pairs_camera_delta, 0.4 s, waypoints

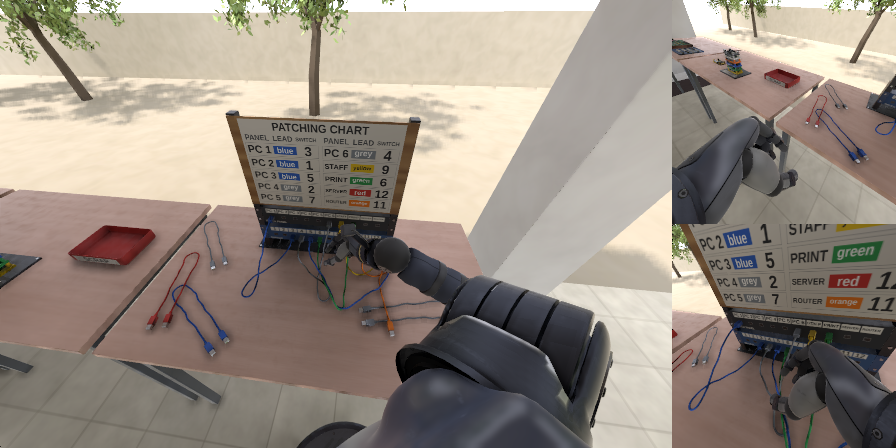R -21 89 632, -67 53 52, 6 -67 74, 18, tips 15 24 125, 15 70 125, 6 43 74, -10 41 66, -22 40 59. L -510 355 323, 43 25 87, 75 44 -50, 17, tips 15 -24 124, 15 -69 126, 6 -44 74, -10 -41 66, -21 -39 60. Base. Head -40 42. Camera 1472, 0 -74 -67

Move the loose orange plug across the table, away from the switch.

R: position x=+50 y=+28 z=-6 rotation rx=-0.4 ry=-19.4 rz=-16.8 grip=-1 thumb thumb_x=+0 thumb_y=-1 thumb_z=+0 index index_x=+0 index_y=+0 index_z=+0 middle middle_x=+0 middle_y=+0 middle_z=+0 ring ring_x=+0 ring_y=+0 ring_z=-1 little little_x=+0 little_y=+0 little_z=+0 | L: position x=+0 y=+0 z=+0 grip=+1 thumb thumb_x=+0 thumb_y=+0 thumb_z=+0 index index_x=+0 index_y=+0 index_z=+0 middle middle_x=+0 middle_y=+0 middle_z=+0 ring ring_x=+0 ring_y=+0 ring_z=-1 little little_x=+0 little_y=+0 little_z=+0 | base forward=+0 left=+0 turn_left=+0.0
